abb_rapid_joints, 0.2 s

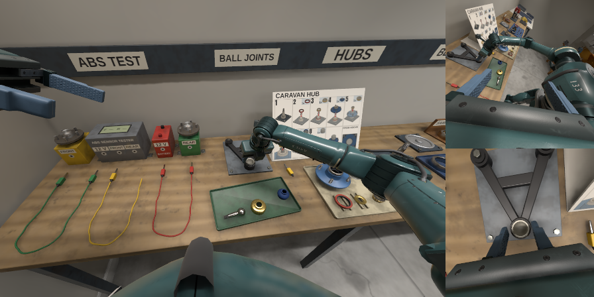R joints 62 36 -72 87 -125 75 43, 570 -182 57, 33 4 -94, 10 -100 -1, 47. L joints 54 52 -10 113 -50 89 -8, 354 173 438, -5 -91 -40, -95 -8 30, 110. Torso joints 442. Base. Camera 113 -10 538, 74 -9 -66, -12 -99 0
T_ROB_R: MoveAbsJ [62.3,36.1,-71.7,86.8,-124.9,75.5,43.4], vmax, fine, tool0;
T_ROB_R: g_MoveTo 46.9;
T_ROB_L: MoveAbsJ [54.5,51.5,-9.6,112.8,-50.3,89.1,-8.0], vmax, fine, tool0;
T_ROB_L: g_MoveTo 110.0;
Set_torso [442.4];
Set_base [0.0,0.0,0.0];

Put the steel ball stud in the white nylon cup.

Set_base [-0.1,0.0,0.0];
